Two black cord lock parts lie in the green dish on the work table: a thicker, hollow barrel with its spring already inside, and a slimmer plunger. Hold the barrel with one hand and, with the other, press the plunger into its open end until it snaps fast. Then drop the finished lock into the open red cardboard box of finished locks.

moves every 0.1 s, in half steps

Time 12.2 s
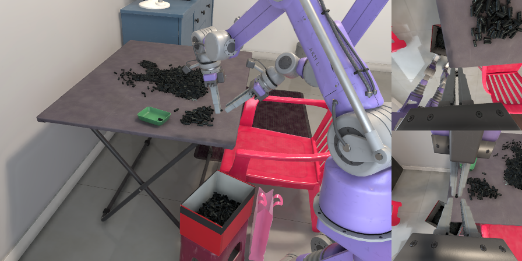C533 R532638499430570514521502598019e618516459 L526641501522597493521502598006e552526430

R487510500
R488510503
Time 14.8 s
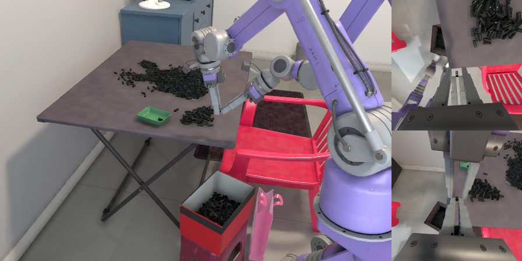C533 R529640500430570514521502598007e615519461 L526641501522597493521502598025e552526430

L475502508503502505500
L460504514504502511500
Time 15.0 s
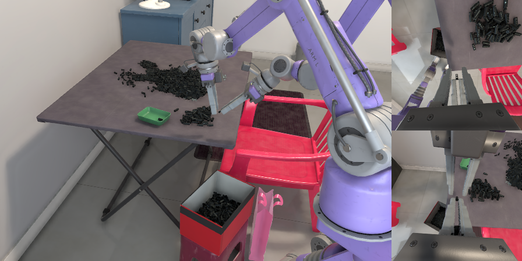C533 R529640500430570514521502598007e615519461 L522641502520598494522502598025e552527430

L447508521506504518500
L435512527510506523500
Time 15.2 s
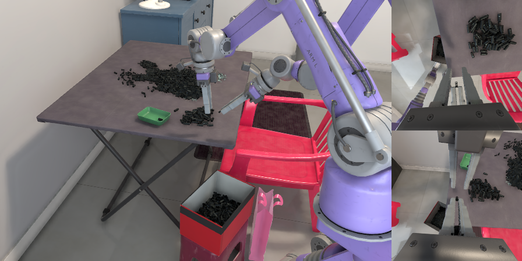C533 R529640500430570514521502598007e615519461 L518642504515599496523501597025e551528431

L428514532513508528500
R500502500 L427516534515510530500
